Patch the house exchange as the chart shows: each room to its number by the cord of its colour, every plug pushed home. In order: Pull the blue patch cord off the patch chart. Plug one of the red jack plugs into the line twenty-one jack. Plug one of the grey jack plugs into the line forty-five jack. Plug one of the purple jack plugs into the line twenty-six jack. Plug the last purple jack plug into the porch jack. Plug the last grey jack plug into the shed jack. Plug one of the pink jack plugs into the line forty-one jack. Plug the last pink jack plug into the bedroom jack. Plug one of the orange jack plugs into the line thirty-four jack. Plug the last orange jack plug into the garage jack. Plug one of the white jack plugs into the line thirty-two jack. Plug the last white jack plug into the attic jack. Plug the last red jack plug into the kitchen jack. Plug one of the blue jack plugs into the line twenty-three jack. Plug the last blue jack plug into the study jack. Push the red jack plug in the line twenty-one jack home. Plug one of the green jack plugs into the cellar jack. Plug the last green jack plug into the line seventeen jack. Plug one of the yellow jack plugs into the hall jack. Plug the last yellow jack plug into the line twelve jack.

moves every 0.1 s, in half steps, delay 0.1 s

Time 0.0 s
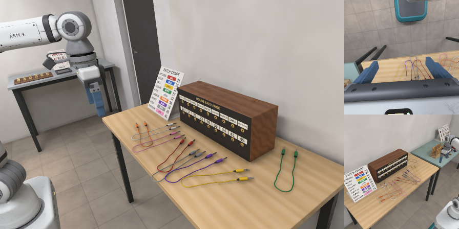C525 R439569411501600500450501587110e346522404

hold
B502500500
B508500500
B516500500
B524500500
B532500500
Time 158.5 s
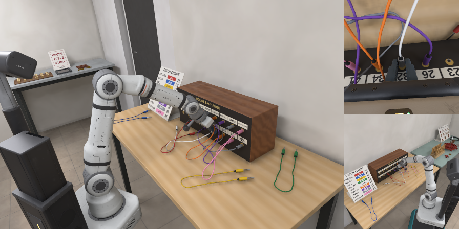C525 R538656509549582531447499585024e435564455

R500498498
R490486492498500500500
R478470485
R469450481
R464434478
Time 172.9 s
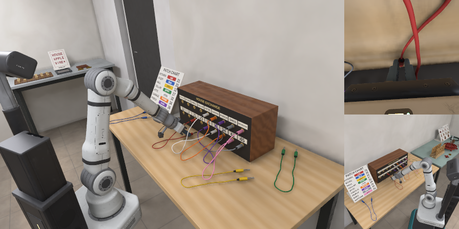C525 R505670533556575535448500585013e424562460

R472454461496500507500
R467442467496498507500
R465430473497496505500
R465426482499496504500
R469428489499496504500
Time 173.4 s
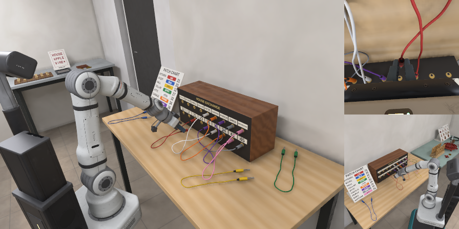C525 R498654524553578533447500585013e411559446

R478442493499496502500
R485458495
R491478498
R498492499
hold
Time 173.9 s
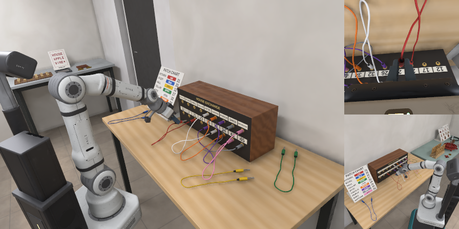C525 R493643523552579534445500584013e405559440

hold
R488500517500498498500
R474502537501496498500
R459504561503492495500
R450510574504490493500
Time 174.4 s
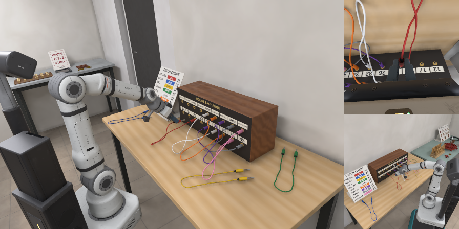C525 R491643526552578535444500583013e406559440

R447528578504492493500
R450550574505494495500
R458572564
R465584550
R477584532
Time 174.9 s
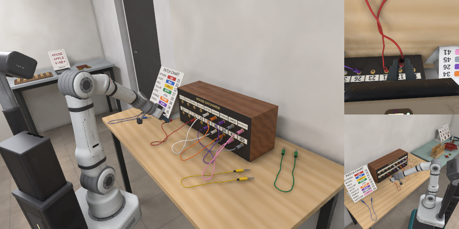C525 R478653544553574540440501580013e411559450

R486574520
R494558508502500500500
R497542505
R500522500
R500508500500500500511
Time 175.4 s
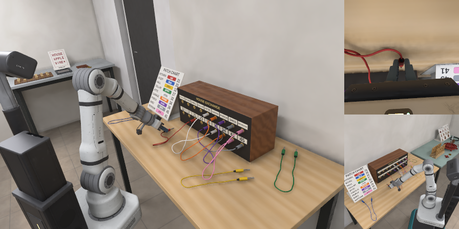C525 R474672549553574541439500579013e417562465

hold
R500498500
hold
hold
hold
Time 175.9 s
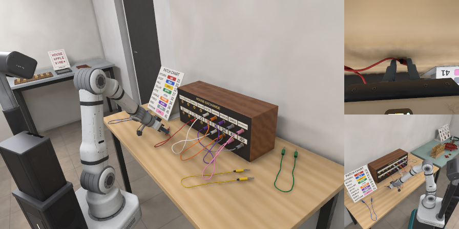C525 R474672549553574541439500579024e417562465

hold
R502492500497502503500
R502484500494504508500
R502478500493508512500
R500474502493508512500
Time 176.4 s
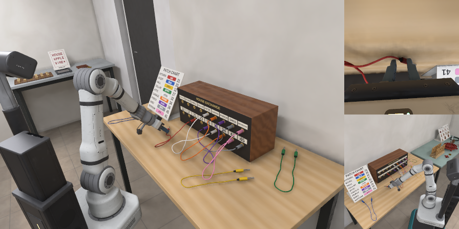C525 R474670549551577537441500581024e416561463

R500478502492506510500
R500484500494504510500
R500492500
hold
hold
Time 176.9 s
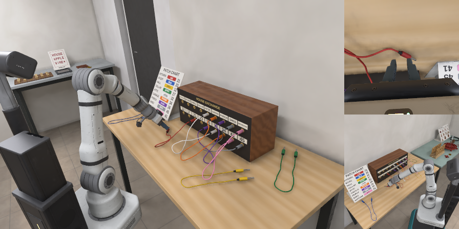C525 R474665550547582532444500583024e416561462

hold
R500502502500494500500
R501502504500486500500
R503502503500476500500
R501504506500470500500
R501504506500468500500
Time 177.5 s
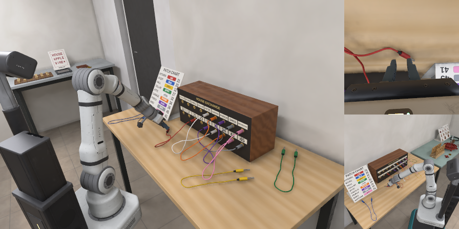C525 R475666550544582536437500578024e417561462

R501506506500468500500
R499504506500468500500
R500504508500468502500
R500504508500468502500
R502504508502470500500
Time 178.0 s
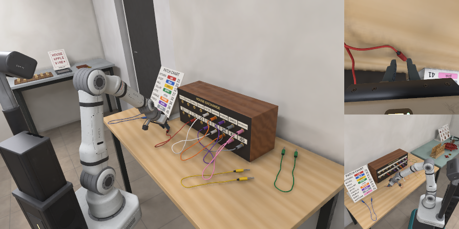C525 R475667552531582548416500555024e419561461

R500504508502470500500
R500502508500468500500
R500502508500466500500
R500504510502466500500
R502514508502474500500
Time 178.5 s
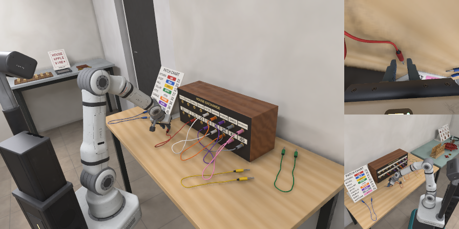C525 R476668553519582554406500533024e422562462

R501526504502484500500
R500526502
R500514500500498500500
hold
hold
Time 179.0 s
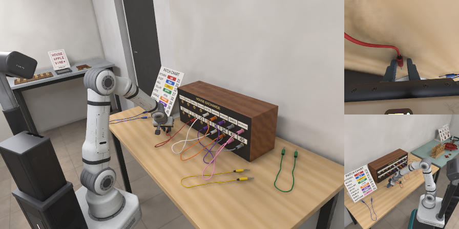C525 R476673554512582556402500520024e426563466

R500500500500500500476
hold
hold
hold
hold
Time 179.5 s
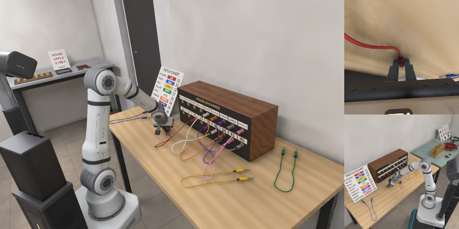C525 R476673554512582556402500520013e426563466

hold
R500480500
R500458500
R500432500500506500500
R502420501500512500500
R505422503498522500500
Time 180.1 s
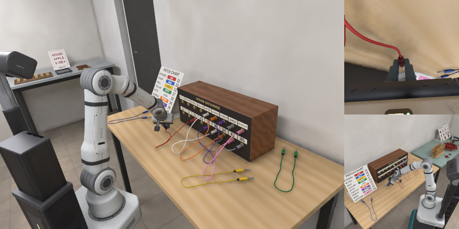C525 R476663555513582556403500523013e421561459

R508434506498530500500
R508446508498536500500
R510452508500536500500
R510456506500538500500
R510458506500538500500
